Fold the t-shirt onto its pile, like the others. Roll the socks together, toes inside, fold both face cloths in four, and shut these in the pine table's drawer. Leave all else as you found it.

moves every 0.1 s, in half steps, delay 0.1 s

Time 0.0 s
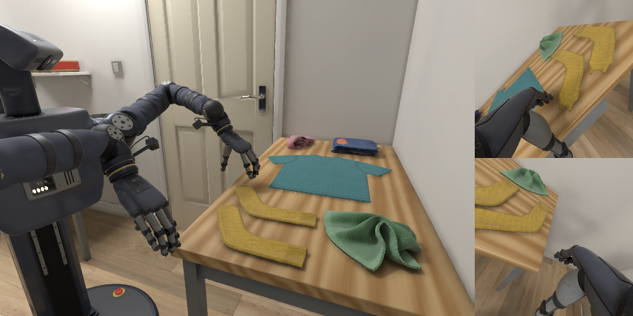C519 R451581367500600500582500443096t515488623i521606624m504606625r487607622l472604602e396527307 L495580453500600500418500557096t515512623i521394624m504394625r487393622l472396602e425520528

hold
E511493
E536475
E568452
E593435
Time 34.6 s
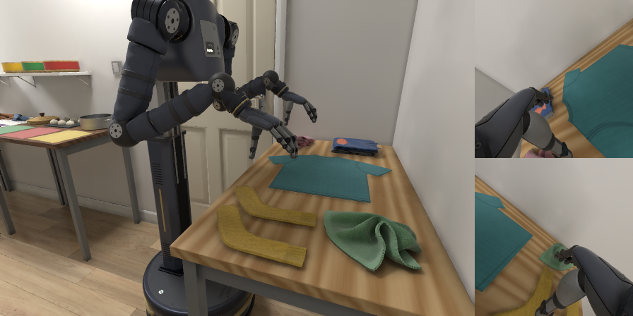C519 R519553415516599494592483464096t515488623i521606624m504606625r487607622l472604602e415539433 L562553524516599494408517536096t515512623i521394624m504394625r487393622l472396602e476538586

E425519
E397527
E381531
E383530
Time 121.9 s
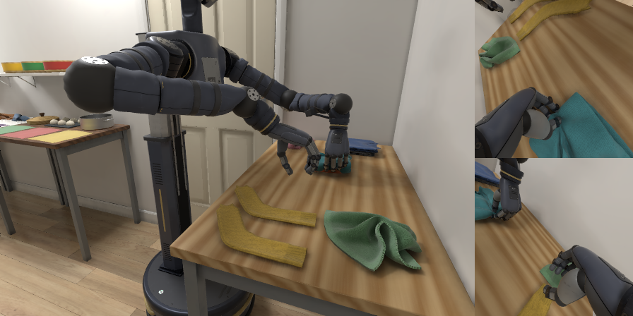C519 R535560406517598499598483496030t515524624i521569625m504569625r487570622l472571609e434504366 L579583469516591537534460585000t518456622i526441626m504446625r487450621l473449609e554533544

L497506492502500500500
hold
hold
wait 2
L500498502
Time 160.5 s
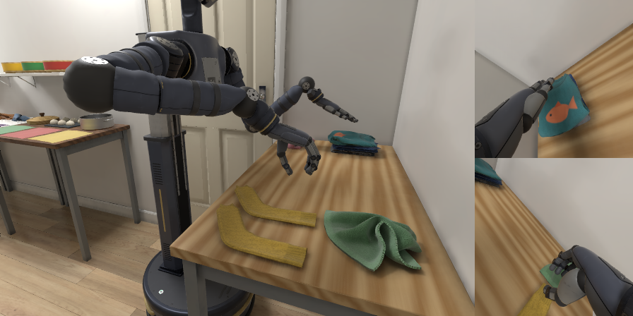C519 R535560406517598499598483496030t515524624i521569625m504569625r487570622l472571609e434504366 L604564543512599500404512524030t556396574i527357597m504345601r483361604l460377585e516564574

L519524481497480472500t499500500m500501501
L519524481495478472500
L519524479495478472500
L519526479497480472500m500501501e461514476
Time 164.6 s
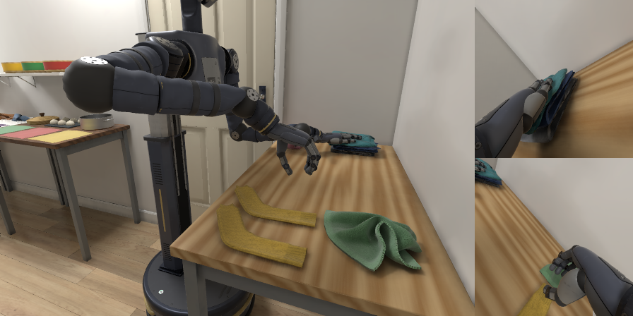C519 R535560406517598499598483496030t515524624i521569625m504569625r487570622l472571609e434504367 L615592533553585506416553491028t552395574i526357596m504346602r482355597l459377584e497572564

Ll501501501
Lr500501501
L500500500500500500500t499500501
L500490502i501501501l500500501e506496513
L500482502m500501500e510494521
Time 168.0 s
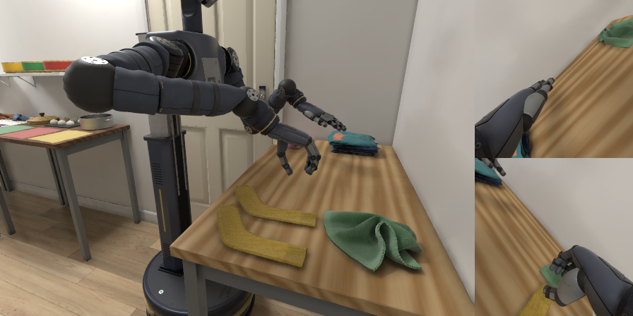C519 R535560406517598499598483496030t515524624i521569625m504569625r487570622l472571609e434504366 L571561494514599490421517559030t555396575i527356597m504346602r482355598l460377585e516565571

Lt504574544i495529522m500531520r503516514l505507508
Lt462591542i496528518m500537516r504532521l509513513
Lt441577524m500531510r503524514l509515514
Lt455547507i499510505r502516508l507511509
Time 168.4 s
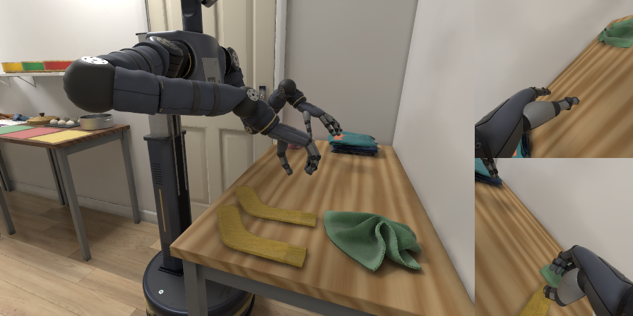C519 R535560406517598499598483496030t515524624i521569625m504569625r487570622l472571609e434504367 L571561494514599490421517559069t566463617i522384620m504376622r485372612l465383592e516565571

Lt474522497m500507502r501509503l503504503
Lt490508498l501502502
Ll501501501 E493501
E471502
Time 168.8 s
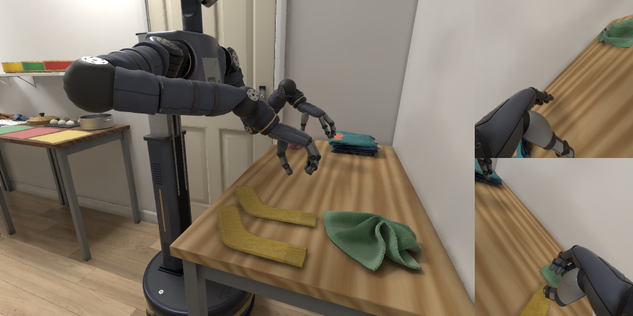C519 R535560406517598499598483496030t515524624i521569625m504569625r487570622l472571609e434504367 L571561494514599490421517559096t518511624i521395625m504393626r487391621l471394601e516565571

Lr500501500 E442505
E419507
E417507
E437505
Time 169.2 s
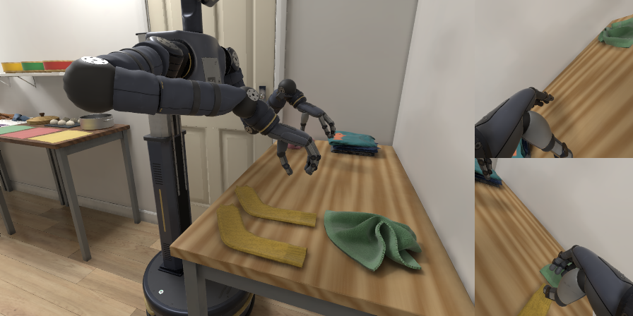C519 R535560406517598499598483496030t515524624i521569625m504569625r487570622l472571609e434504367 L571561494514599490421517559096t515512623i521396625m504393626r487393621l472395602e516565571

hold
hold
hold
hold
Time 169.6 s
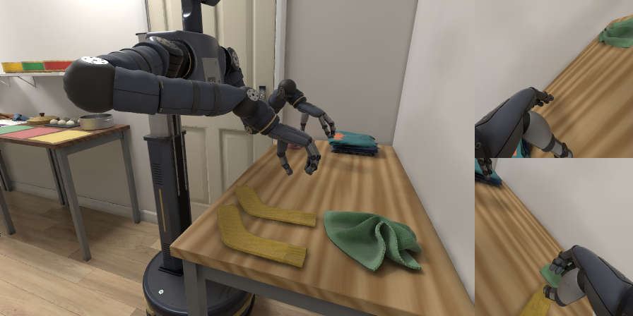C519 R535560406517598499598483496030t515524624i521569625m504569625r487570622l472571609e434504367 L571561494514599490421517559096t515512623i521396625m504393626r487393621l472395602e516565571

hold
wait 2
B500500495
B500500482
B500500464
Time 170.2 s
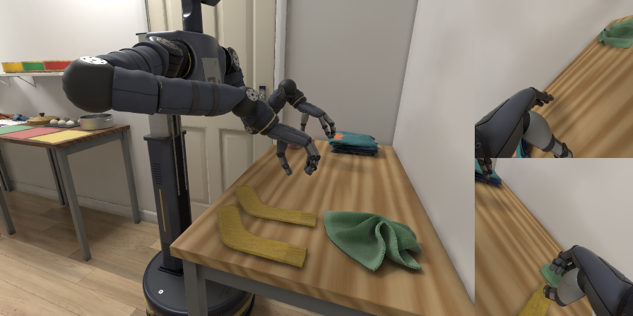C519 R534560405517598499598483495030t515524624i521569625m504569625r487570622l472571609e433504367 L571561493513599490422517560096t515512623i521396625m504393626r487393621l472395602e516565571

R498500497 L498500497 B500500449
B500500439
R496500498 B500500435
B500500436
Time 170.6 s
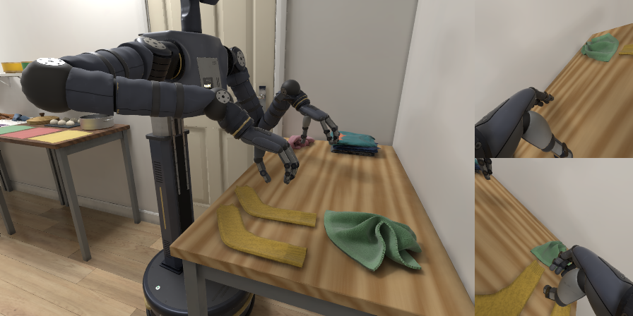C519 R516560392517598496596483480030t515524624i521569625m504569625r487570622l472571609e413504370 L567561473512599488433517572096t515512623i521396625m504393626r487393621l472395602e524565560

L500500500 B500500442
B500500453
L502500501 B500500468
R504500501 B500500486
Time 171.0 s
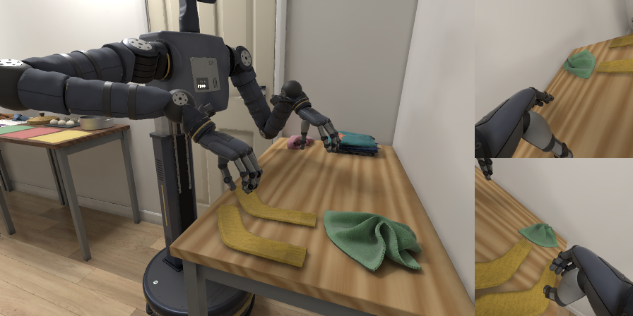C519 R496560382516598494592483464030t515524624i521569625m504569625r487570622l472571609e389503378 L560561453509599486445517582096t515512623i521396625m504393626r487393621l472395602e532565545

L502500504
hold
R502498501 L502500501
hold
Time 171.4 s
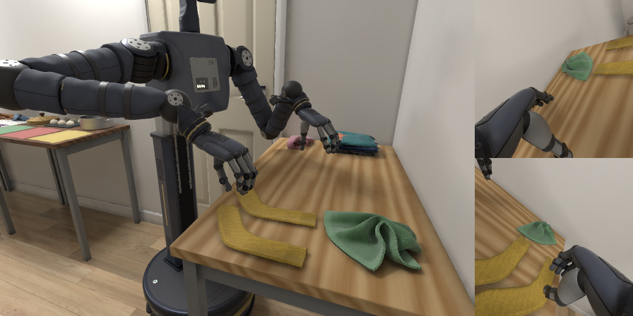C519 R495560381516598493591483463030t515524624i521569625m504569625r487570622l472571609e386504379 L559561453509599486446517583096t515512623i521396625m504393626r487393621l472395602e533565543

hold
hold
R514504491500500503500r500501500l500501500 L472504484502506501500t500497501i500501501m500504500r500503500l500502501
R529510481502500504500t500499500i500501500m500501500 L442508467503510502500t500494502i500504501r500505500l500503502
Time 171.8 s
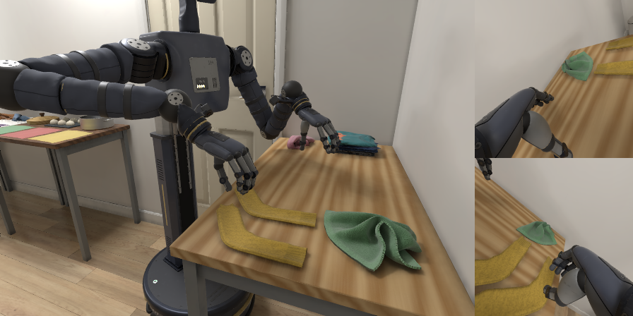C519 R496560381516599493591483463030t515524624i521569625m504569625r487570622l472571609e387504379 L559561452509599486447517583096t515512623i521396625m504393626r487393621l472395602e533565544

R532512477502500504500 L431510459504512501500i500505500m500505499r500505500l500503502
R532510477502500504500r500501500l500501500 L431510456504512501500t500494500i500506500m499504499r500505500l500505503
R533510479500500503500 L431510459503512502500i500504500m499504500r500505500l500503502
R533510479500500503500t500499500m500501500 L431508462503512502500i500505500m500506500r500506500l500503502
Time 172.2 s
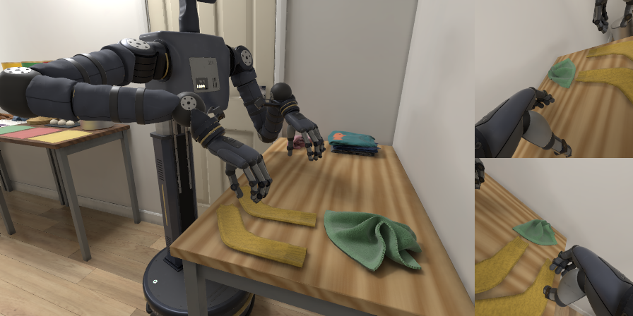C519 R503563376513599495592487463032t515524624i521570625m504570625r487571622l472572609e394507377 L544563443507599488454514588088t516504625i521402625m504399625r487400621l472400605e530567536

R531510478502500504500 L431508462503512502500t499496500i500504500m500506500r500505500l500504502e503496462
R531510478502500504500t500499500i500501500r500501500l500501500 L433508460503512502500t499494500i500505500m500505500r500506500l500504502e527484467
R532512477501500506500 L433510460503512502500t500493500i500505500m500505500r500506500e535480463
R531512478 L433510460505512504500t500495500i500505500m500505500r500506500l501504502e531478458
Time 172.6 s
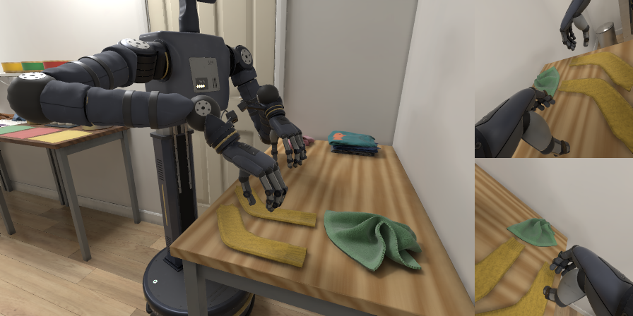C519 R510565372509599497592490463033t515523624i521571625m504571625r487572622l472573609e402510375 L528565434505599491462511592078t515499624i521408625m504406625r487407621l472405607e530566527

R526510482500502503500 L436510462503512502500t500495500i500505500m500505500r500505500l501504502e528476456
R522510484500504503500 L440512463503510502500t500495500i500505500m500505500r500505500l500504501e514482458
R519512484500504503500 L443514463503510502500t500495500i500505500m500505500r500505500l500504501
R518514486 L443512463502510501500t500495500i500505500m500505500r500505500l500504500
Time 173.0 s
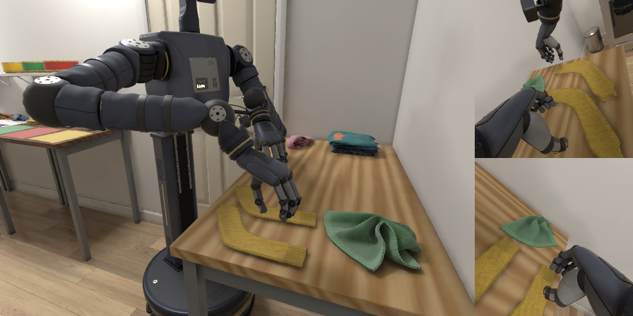C519 R515568367506600497592493461033t515523624i521571625m504571625r487572622l472574609e409511374 L514568426503600494470507595065t515493624i521414625m504412625r488414621l473411609e536562518

R516514485502504501500 L443512463502510501500t500495500i500505500m500505500r500505500
R516512485502504504500 L441512462502510501500t500495500i500505500m500505500r500505500l499503499
R519512484500504503500 L441514462503510502500t500496500i500505500m500505500r500505500l499504498
R521514485500504503500 L443514463503510502500t500496500i500505500m500505500r500505500e475492459
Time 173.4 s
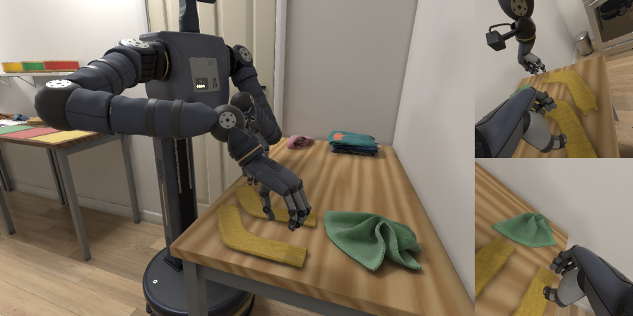C519 R519571364504600498591495459033t515523624i521571625m504571625r487572622l472574609e414513374 L502571418501600495477505597053t515487624i521420625m504418625r488420621l473418611e529562508

R518514486500504503500 L443512463502510501500t500496500i500505500m500505500r500505500l500500499e493480455
R516512485500504503500 L446512465502510501500t500496500m500505500r500504500l500503500e509472454
R512516491 L465516477t500496500m500504500e513478470
R506518495 L486518489i500502500m500501500r500502500l500504500e511488488
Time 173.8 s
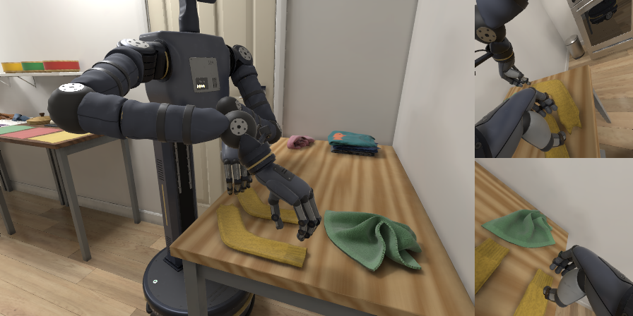C519 R523574361502600499590497456033t515523624i521571625m504571625r487572622l472574609e420515374 L490574410500600498484503599043t515483624i521426625m504424625r488425621l473421609e527558498

R503520500 L494518495t501487498i500507499m500503499e510492497
R504520501 L495520496500500500500t500499500i500501500m500501500l500502500e510494497
R504520501 L494520495t500493499i500504500m500503500r500501500e508494496
R501518498 L494518495t499504501i500498501m500501501e508494496
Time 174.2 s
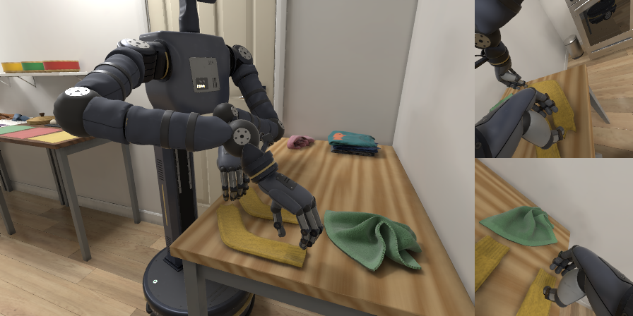C519 R524578360502600499590497456033t515523624i521571625m504571625r487572622l472574609e421517374 L488578408501600498484502599033t515476624i521429625m504427625r488427621l473425609e529555496

R501510498 L497512498
hold
hold
hold
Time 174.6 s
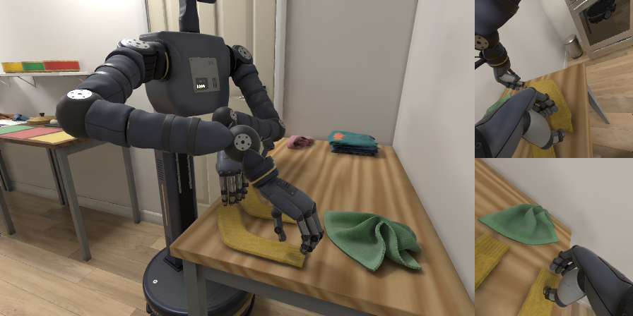C519 R524580360502600499590497456033t515523624i521571625m504571625r487572622l472574609e422518374 L487581408500600498484502599036t515479624i521428626m504427626r488427621l473425609e530555496

R503506500502500504500 L500506500497500500500e508498503
R504514498504500505500 L500512500494500498500e514496505
R506516499505500506500 L503514500492500497500e515496506
R504514498504498508500 L501514498493500500500e514496508
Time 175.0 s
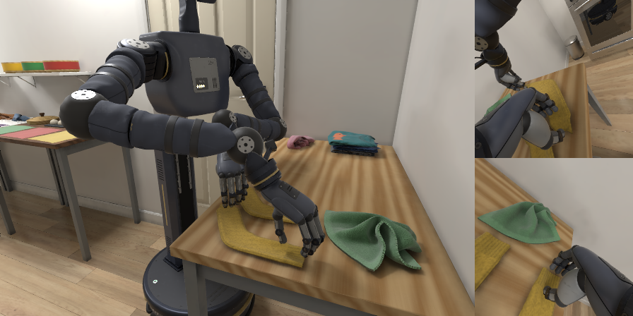C519 R525582360499600500590501456033t515523624i521571625m504571625r487572622l472574609e424518375 L487582408501600495484505599036t515479624i521428626m504427626r488427621l473425609e532554496

R504514498502498507500 L500514500493500500500e508500509
R504514498502500507500 L500514500493500500500
hold
L500502500
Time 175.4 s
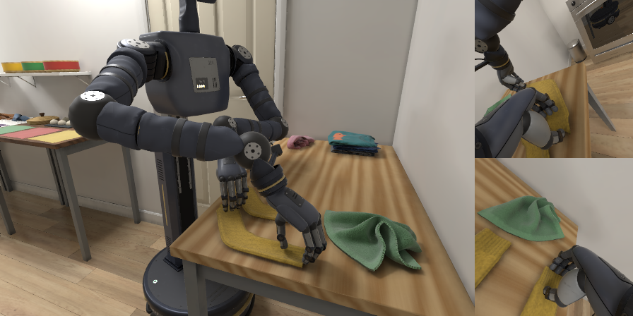C519 R525585360494600503590507457033t515523624i521571625m504571625r487572622l472574609e427519375 L488585407502599490484511598036t515479624i521428626m504427626r488427621l473425609e534554498

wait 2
R502502501 L500502500
R502506501 L500504500
R499508502 L500506500
R499506502 L500508500
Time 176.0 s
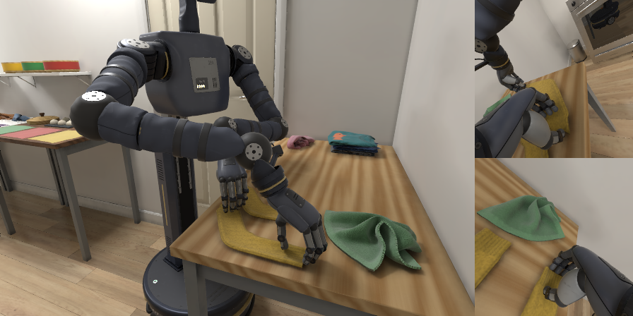C519 R526586360494600503590507457033t515523624i521571625m504571625r487572622l472574609e428519375 L488586407502599489484511598036t515479624i521428626m504427626r488427621l473425609e533555499

R500506500 L500508500
R500508500 L500510500t501500500
R498508499
R498510499502500501500i500501501
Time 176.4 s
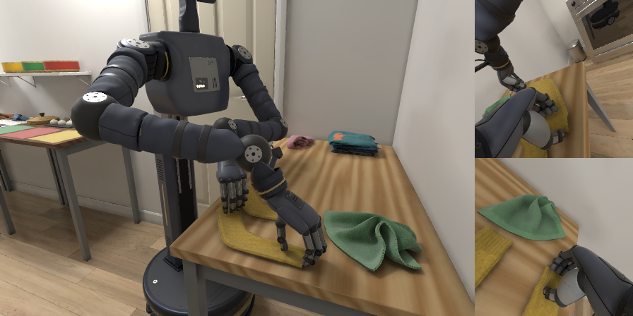C519 R525587360495600503590506457033t515523624i521571625m504571625r487572622l472574609e428519375 L487586407501599489484511598036t514479624i521428626m504427626r488427621l473425609e533555499

hold
Rm500501501 L501508498
hold
Lt502501501
Ri500502501
Ri500503501m500501500
hold
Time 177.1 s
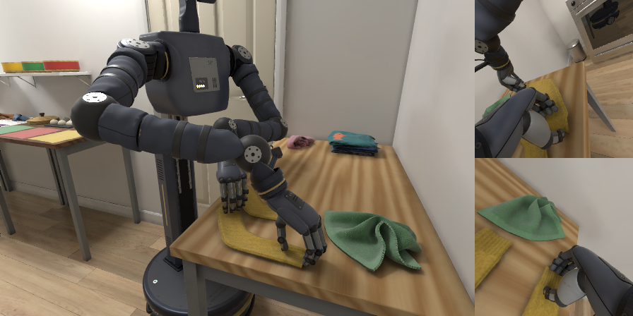C519 R526587360495600503590506457033t515523624i521570626m504571625r487572622l472574609e428520375 L487586407501599490484510598036t514478625i521428626m504427626r488427621l473425609e533555499

Rt500504500i500499500m500499500r500493500l500493500 Lt501497500i500503500m500501500r500507500l500507500
R496510499t501508498i500496499m500497499 L501508498t501492499i500506499m500503499
R494510501t501517496i500491498m500495499 L502508497t502484497i500509498m500505499r500506500l500506500
R493510502t502524492i500485496m500492498r500497500l501497500 L502508494t503474493i500513497m500507498r500503500l500503500
Rt503526490i500484495m500492497r500498500 L502504494t503470488i500515495m500509497r500503500l500503500
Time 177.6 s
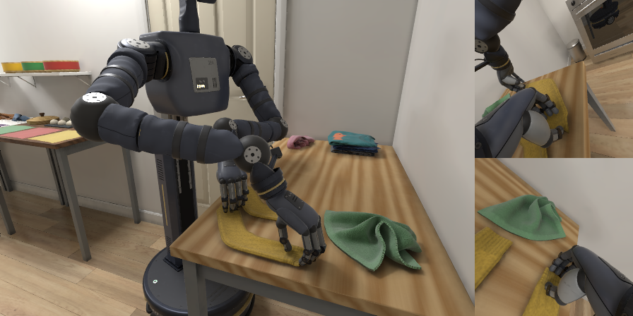C519 R525587360495600503590506457018t516534622i521565624m504568624r487565622l472567609e428520375 L488587407501599490484510598021t515469623i521435624m504431625r488434621l472432609e533555499

R494506501t502519492i500488496m500492498r500497500l500497500 L499502494t502479491i500512496m500508498r500504500l500504500
R493504502t502513494i500491497m500494499r500496500l500497500 L501502496t501488495i500509497m500507499r500504500l500504500
R493506502t502512495i499490497r500496500l500496500 L500504497t501493498r500504500l500504500
R495508504t502513495i499488497m500496500r500496500l500497500 L501506496t502492498i499511497m500504500r500504500l500504500
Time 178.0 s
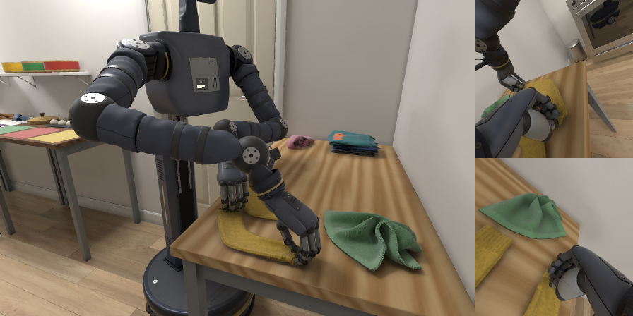C519 R524588360495600503590506457000t516547618i521559623m504559622r487562622l472564609e427520375 L488588406502599489484511598000t516450617i521443623m504441623r488438621l472436609e533555498

R493508502t502512495r500497500l500497500 L501508496t501493498m500503500r500504500l500504500
Rt502514494i499485496m500496500r500497500l500497500 L502510497t502490496i499511496m500504499r500504500l500504500
R494510501m501496499r500497500l500497500 L502510497t503492497i499511497m500503500r500504500l500504500
R493512502t503516492i499484494m501495498r500497500l500497500 L502510497t504488494i499513495m500504499
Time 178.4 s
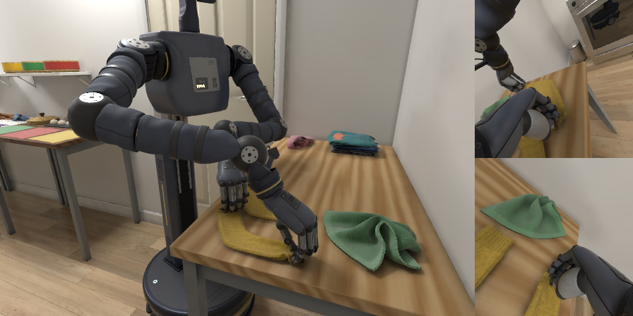C519 R524587361495600503590506457000t516548619i521559624m504557623r487558622l472560609e426520375 L488588405501599489484511598000t514449618i521445623m504443623r488443622l472441609e533555498

R492512501t503517492i499483494r500497500l500497500 L504508495m500504499r500502500l500502500
R492512501m500494498 Lt504485493i499514495m501505499r500502500l500502500
R492512501t503517491i499482493r500498500 L504508495
Rt503518491i499481493r500498500l500498500 Lr500502500
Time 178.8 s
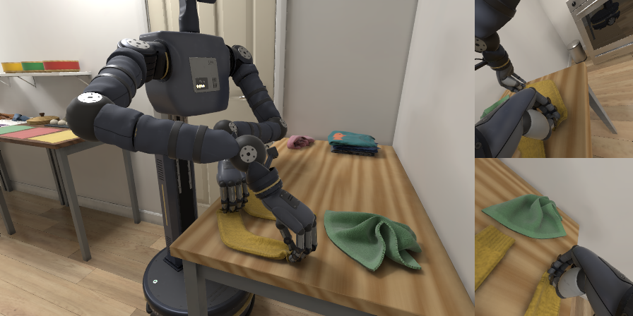C519 R524587361495600503590505457000t516548620i521559625m504556623r487555622l472556609e426520375 L488587404501599489484511598000t514450618i521446624m504445623r488446622l472444609e532555498

Rm500493498 Lt504483492i499515494m500506498r500502500l501502500
Lt504483491i499516493r500502500
Rt503520489i500480492r500499500l500499500 L501508498r500502500l500502500
Rm501493497r500498500l500498500 Lt505482490m500507497l500502500
L501508498
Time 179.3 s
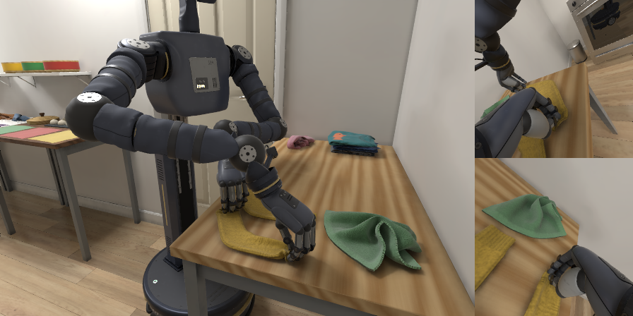C519 R523587361495600503590506457000t516548620i523557625m504554624r487553622l472555609e425520375 L488587404501599489484511598000t514450619i522447624m504445624r488449622l472447609e532554497

Rt503519490
Ri495484493 Lr500501500
hold
hold
Ri497483493
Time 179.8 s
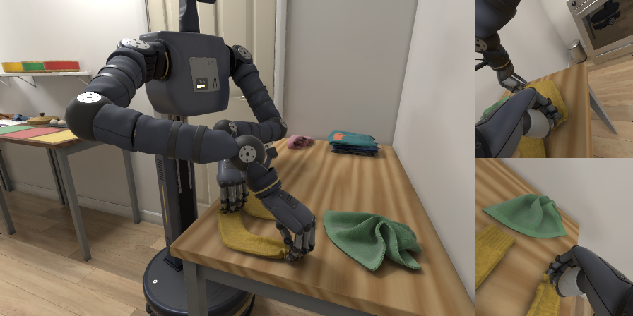C519 R523587361495600503590506457000t515550620i523556625m504554624r487551622l472553609e425520375 L488587404501599489484511598000t514450619i522447624m503446624r488450622l472448609e532554497

Rt504519490i497482493r500499500 Li498516493
R494508498m501493497 L502504501503500500500
R496500499l501499500 L502496501
R496494499499500502500t504520489i498481492m501492497r500499500 L503490500503500500500
R498486499498500499500 L503484500503500500500
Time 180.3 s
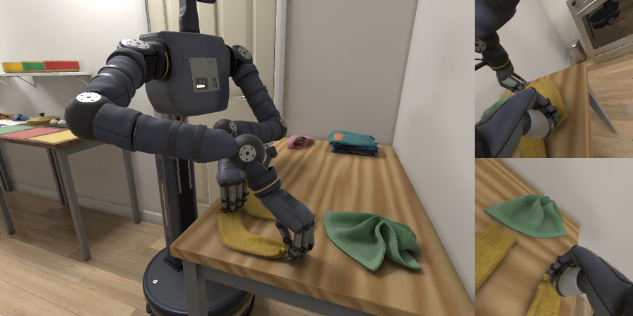C519 R523587362494600503590506457000t514550620i521556626m504555625r487550622l472553609e425519375 L488587404501599490484510598000t513450619i520446625m503446624r488450622l472448609e532554497

R500480503l500499500 L500480503503500500500
R502480504498500499500i498480491m500491496 L499480504503500500500e512484487
R501480506498500499500 L499478504503500500500e520474483
R500476510498500499500r500499500 L501476508503500500500e520476487
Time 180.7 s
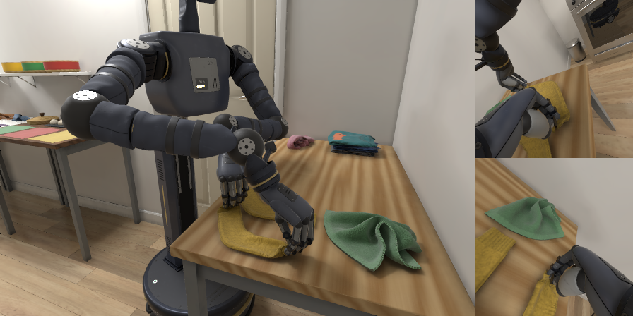C519 R523583362495600502590505457000t515549620i522556626m504555625r487550622l472551609e424518375 L488583405502600492484508598000t513450619i520446625m503446624r488450622l472448609e534552495

R499472514498500496500t503520489i494483492m501491496l500499500 L499474512503498502500e512486491
R498472516498498496500 L498474513504498501500
R498474516 L498474513
R499474514500498497500i495483492 L498474513503498500500
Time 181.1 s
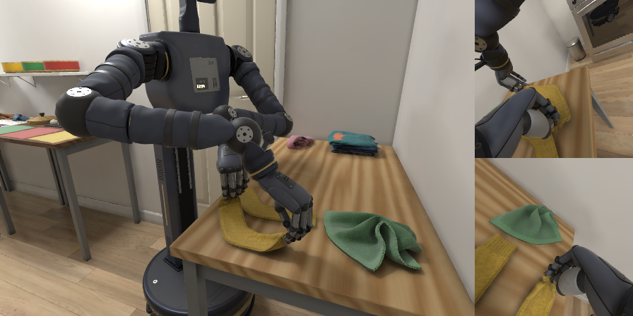C519 R523578364497600501590503457000t515551620i525553625m503554625r487549622l472551609e422517374 L488578407501600494483506598000t513450619i520446625m503446624r488450622l472448609e537549493

R500482510t504519489 L500482510
R499492504 L499492504502500501500
hold
hold
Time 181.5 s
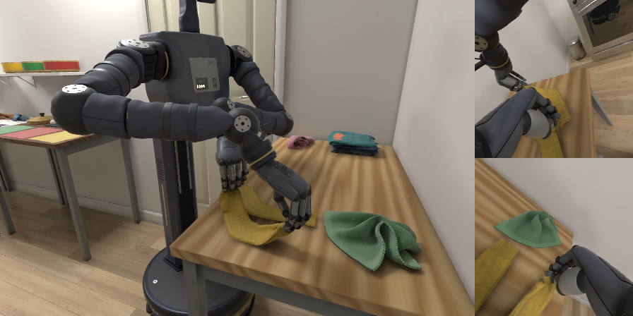C519 R522574367499600500591501458000t514551620i523554625m503554625r487549622l472550609e421515374 L488574409501600496483505598000t513450619i520446625m503446624r488450622l472448609e537548492

hold
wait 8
L504502495t505484492i500516493m501506498r500499500
L507504490t503496499i500507497m501501500r500495500l500496500
L508504489500502500500t502511504i501497500m501496501r500493500l500495500
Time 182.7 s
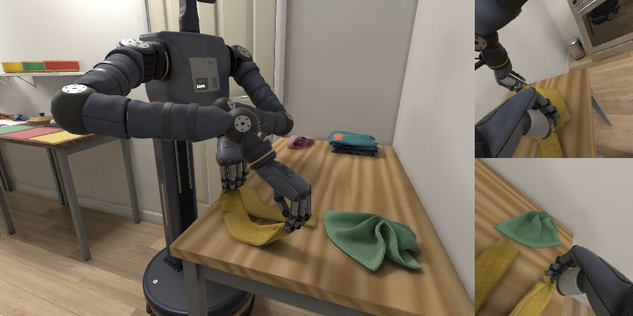C519 R522574367499600500591501458000t514552620i523554625m503554625r487549622l472550609e421515374 L488574409501600496483504598000t513450619i520446625m503446624r488450622l472448609e537548492

L509504492t501516504i500494500m500494501r500492500l500491500
L509504492t502521504i500492500m500490501r500492500l499490500
L507504490t501511502i500496500m500496500r500495500l500494500
L507504490502502501500t500509501i500493500m500494500r500492500l500492500
